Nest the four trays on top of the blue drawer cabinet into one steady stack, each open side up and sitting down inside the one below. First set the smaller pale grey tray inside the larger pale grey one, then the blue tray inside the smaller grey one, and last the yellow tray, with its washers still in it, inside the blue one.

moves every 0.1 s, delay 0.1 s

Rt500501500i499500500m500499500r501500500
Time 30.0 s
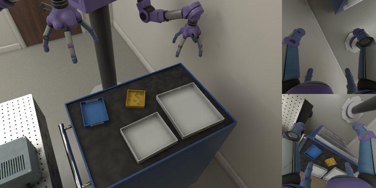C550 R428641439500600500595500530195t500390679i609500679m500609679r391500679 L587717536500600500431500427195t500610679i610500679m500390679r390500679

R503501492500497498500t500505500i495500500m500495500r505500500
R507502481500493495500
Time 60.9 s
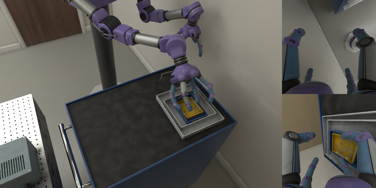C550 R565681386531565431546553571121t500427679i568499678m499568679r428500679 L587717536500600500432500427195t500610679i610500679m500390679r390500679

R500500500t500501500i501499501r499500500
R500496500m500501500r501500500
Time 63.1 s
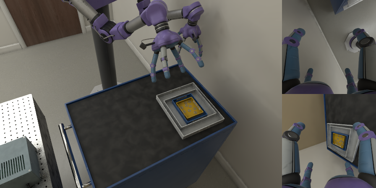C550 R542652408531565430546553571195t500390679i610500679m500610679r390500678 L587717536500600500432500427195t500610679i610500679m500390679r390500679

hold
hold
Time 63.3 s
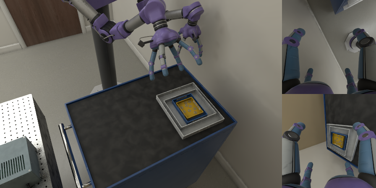C550 R541651409531565431546553571195t500390679i610500679m500610679r390500678 L587717536500600500432500427195t500610679i610500679m500390679r390500679

R500499500
hold
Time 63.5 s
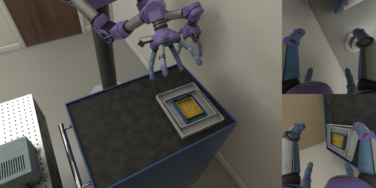C550 R541651409531565431546553571195t500390679i610500679m500610679r390500678 L587717536500600500432500427195t500610679i610500679m500390679r390500679

hold
hold
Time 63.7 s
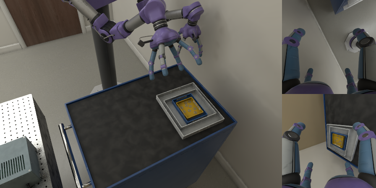C550 R541651409531565431546553571195t500390679i610500679m500610679r390500678 L587717536500600500432500427195t500610679i610500679m500390679r390500679

hold
hold
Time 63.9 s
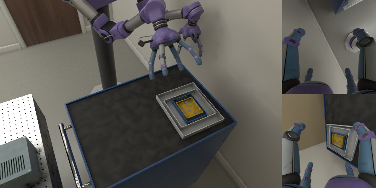C550 R541651409531565431546553571195t500390679i610500679m500610679r390500678 L587717536500600500432500427195t500610679i610500679m500390679r390500679

hold
hold
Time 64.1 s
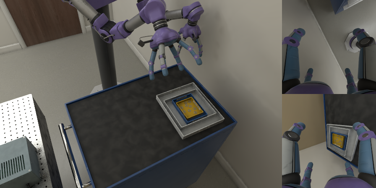C550 R541651409531565431546553571195t500390679i610500679m500610679r390500678 L587717536500600500432500427195t500610679i610500679m500390679r390500679

hold
hold
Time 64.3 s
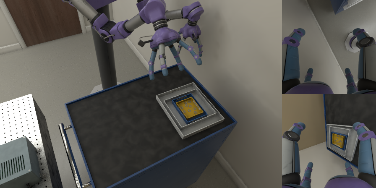C550 R541651409531565431546553571195t500390679i610500679m500610679r390500678 L587717536500600500432500427195t500610679i610500679m500390679r390500679

done
